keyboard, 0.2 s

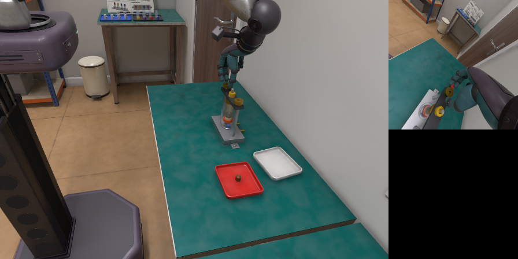R 121 323 709, 1 100 0, -30 1 95, 32, tips 15 23 124, 24 71 125, 6 71 125, -10 40 66, -21 39 59. Base. Camera 485, 3 59 81, 100 -5 0

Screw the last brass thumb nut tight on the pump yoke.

> q24
